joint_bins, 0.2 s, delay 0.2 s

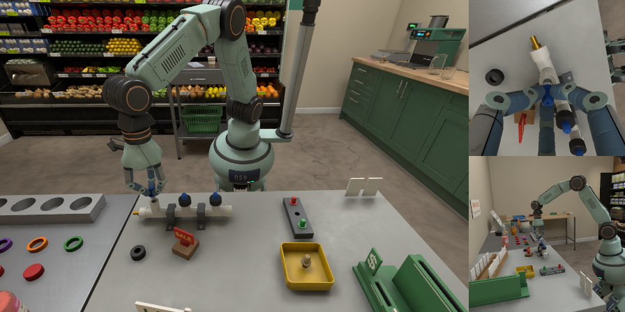R joints 37 17 94 8 60 -167, 391 -291 116, 0 0 -100, -60 80 0, 9, tips 0 -11 146, 11 6 146, -12 7 146. Torso joints 163. Base. Camera 857 -96 499, -85 5 -52, 6 100 1

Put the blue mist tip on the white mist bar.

128 129 129 128 126 128 0 128 128 128 128 128 128 128 128 128 128 128 128 128
